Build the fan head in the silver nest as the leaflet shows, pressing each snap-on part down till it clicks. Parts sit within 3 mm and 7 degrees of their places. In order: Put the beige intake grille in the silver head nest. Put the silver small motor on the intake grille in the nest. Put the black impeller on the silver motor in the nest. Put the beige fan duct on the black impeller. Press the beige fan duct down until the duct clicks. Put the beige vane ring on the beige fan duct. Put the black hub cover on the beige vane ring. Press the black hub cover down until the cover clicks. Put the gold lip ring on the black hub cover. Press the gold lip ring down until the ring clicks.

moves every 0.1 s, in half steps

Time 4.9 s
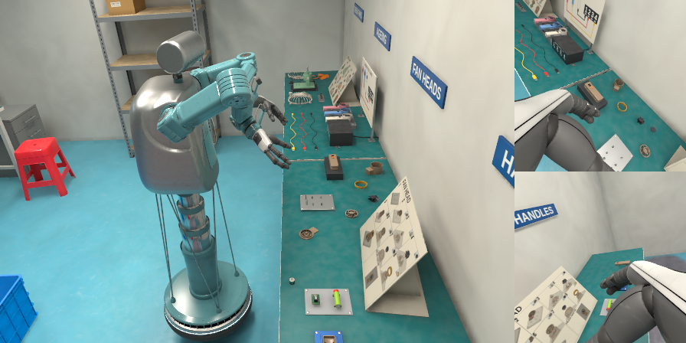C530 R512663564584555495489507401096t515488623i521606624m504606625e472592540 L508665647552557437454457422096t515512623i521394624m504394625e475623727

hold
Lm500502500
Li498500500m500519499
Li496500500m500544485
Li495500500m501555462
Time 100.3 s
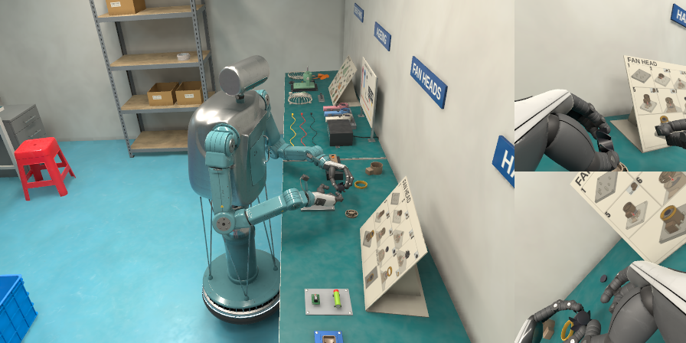C530 R560729603545512588581535453017t517524607i517569608m507544574e448734568 L572734618503557418406530518027t516474624i524434625m506430626e505733718

R523528532518518528500e522514563 L502492521473476512500
R521526532518518528500e522508543 L502494519474476512500
R517524530515516525500e521504532 L503492517477478511500
R514518522511512518500e517502521 L500494513483484508500
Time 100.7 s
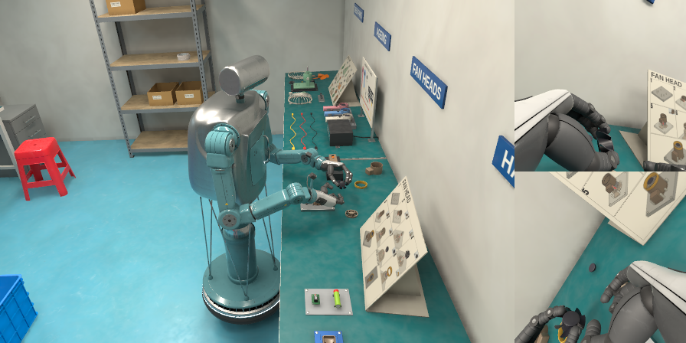C530 R565734609554511584566556450017t517524607i517569608m507544574e452736578 L573732622513541410403523496027t516474624i524434625m506430626e491736713

R509512515508508512500e511500509 L500496509489488504500
R505506509504504506500 L500498504495494502500
R501502503 L500500500497498501500
hold
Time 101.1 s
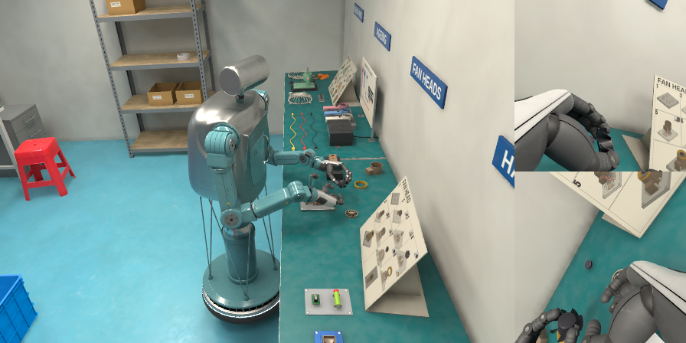C530 R566736611556511582561562450017t517524607i517569608m507544574e454736580 L573731623517537409403520490027t516474624i524434625m506430626e487737710

hold
L500500500
hold
R506496505
R517486516501498503500e527496488
R525480527502498505500e544494481
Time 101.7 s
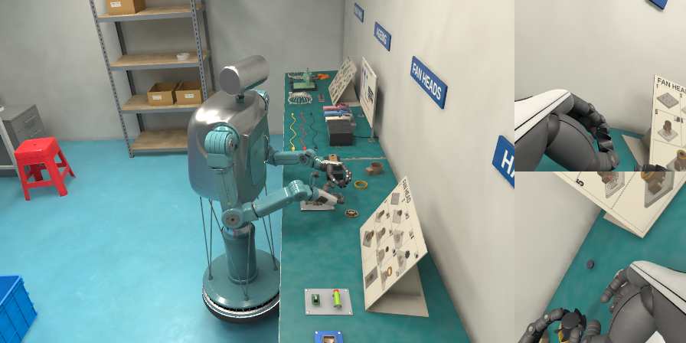C530 R568735613556511582561562451017t517524607i517569608m507544574e456736579 L573731623517537409403520490027t516474624i524434625m506430626e487737710

R530478531501498507500e551492484
R528484530501498507500e546490490
R520492524e531492495
R511500518e518496495
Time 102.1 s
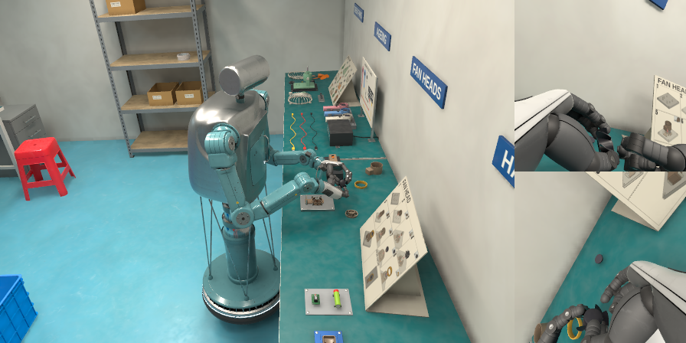C530 R573731619554513583559565452017t517524607i517569608m507544574e465734577 L573731623517537409403520490027t516474624i524434625m506430626e487737710

R508504517e511498496
R505504513e506498496
Re503498499
R501500503
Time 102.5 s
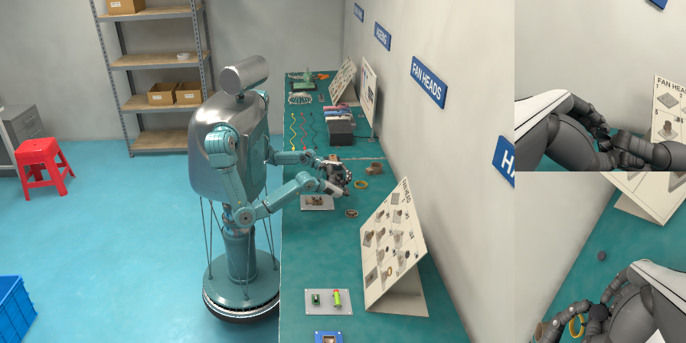C530 R574732622554513583559565452017t517524607i517569608m507544574e466734576 L573731623517537409403520490027t516474624i524434625m506430626e487737710

hold
hold
R499502502500502496500e498500495
R501502503499502493500t500503500i500497500e495500491
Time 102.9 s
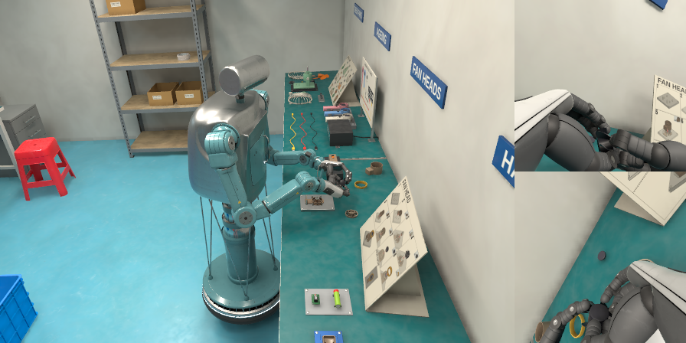C530 R574732622555512583559564451017t517524607i517569608m507544574e466734576 L573731623517537409403520490027t516474624i524434625m506430626e487737710

Rt500505500i500495500
Ri501495500
Ri501495500
Rt500502500i500500499
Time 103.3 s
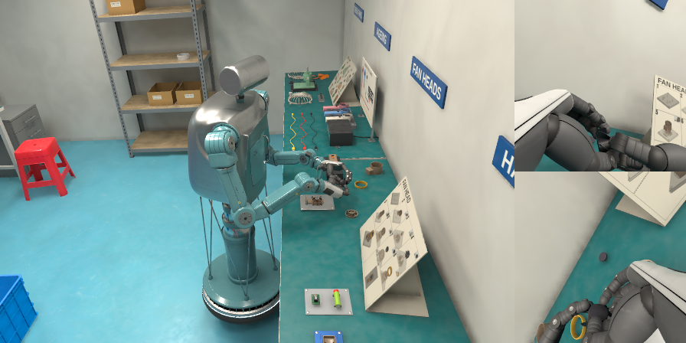C530 R574732622555511583560563451011t517528607i518565608m507544574e466734575 L573731624517537409403520490027t516473624i524434625m506430626e487737710

Rt500499499i500498499 Lm500508498
Rt500501498i501496498m500500499
Rt500503498i501494498m500500497
hold
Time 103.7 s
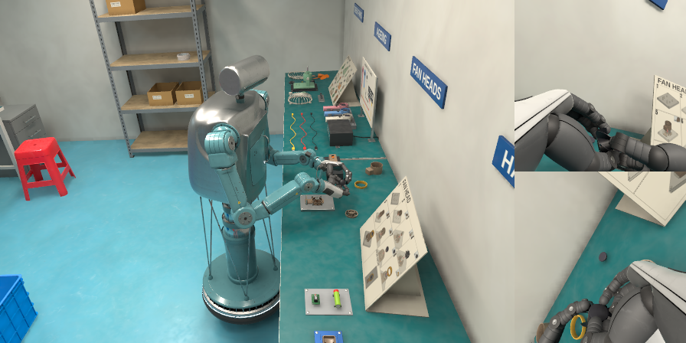C530 R574732622555511583560563451012t518528606i518565608m507544572e466734575 L573731624517537409403520490027t516474624i524434625m507430626e487737710

Rt500505499i501493498m500500497
Rm500500497
Rm500500497
Rt500505498m500500497
Lt500493499m500506498
Rm500500497 Lt500498500i500501500m500502500
Lt500501500i500499500m500499500
Rm500500497 Lt500501500i500499500m500498500
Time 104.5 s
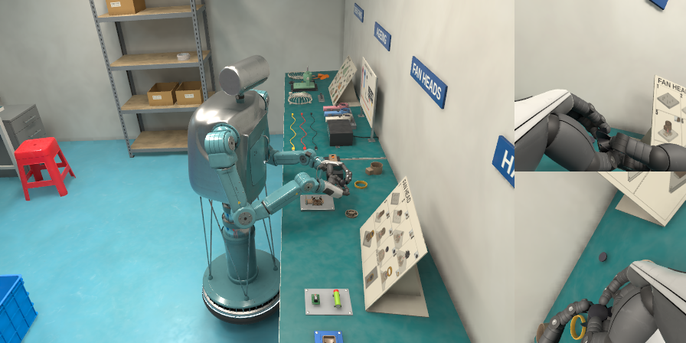C530 R574732622555511583560563451011t518528607i518565608m507544566e466734575 L573731624517537409403520490027t516474624i524434625m507430626e487737710

Lt500502500i500498500
Lm500498500
Rm500501499 Lt500503500i500498500m500497500
Lt500506500i500497500m500495500
hold
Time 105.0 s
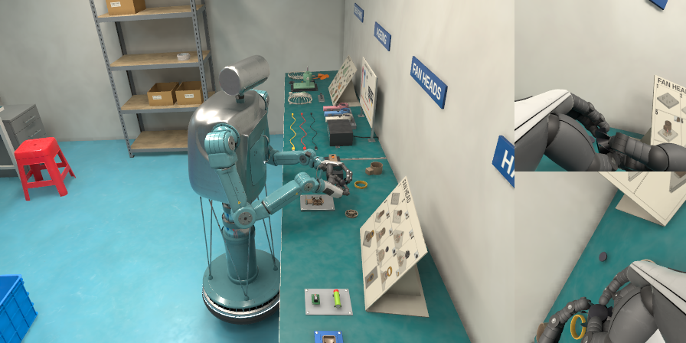C530 R574732622555511583560563451012t518528607i518565608m507545563e466734575 L573731624517537409403520490032t516475623i524430625m506427625e487737710

Lt500506500
Lt500504500i500497500
Li500495500m500499500
Lt500501501
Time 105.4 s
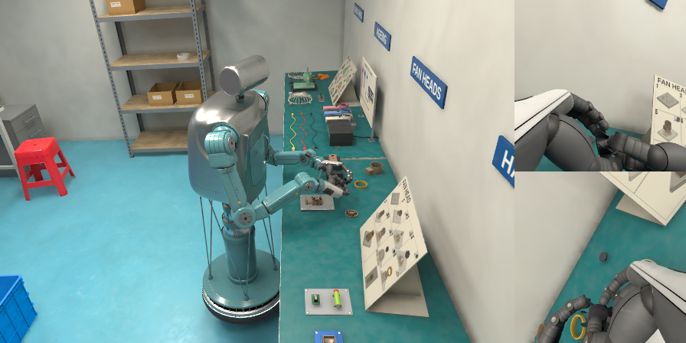C530 R574732622555511583560563451012t518528607i518565608m507545563e466734575 L573731623517537409403520490042t516482624i524425625m507424626e487737710

Lt500501501
Lt500503501i500497500m500498500
Lt500508500i500492500m500492500
hold
hold
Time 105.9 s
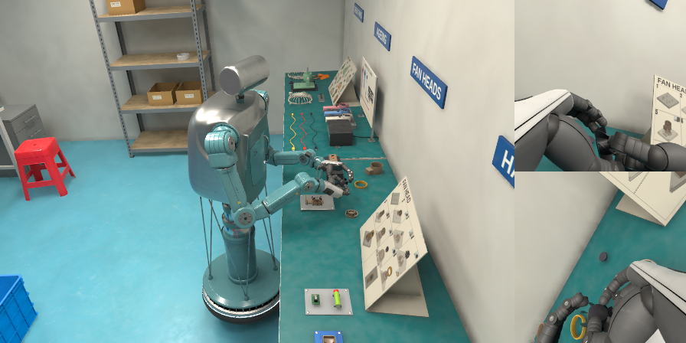C530 R574732622555511583560563451012t518528607i518565608m507545563e466734575 L573731623517537409403520490056t515488624i524418626m507417626e487737710

hold
hold
Lt500501500
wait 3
R497500488498500499500e497496477 L497494516t500502500i500497500m500498500
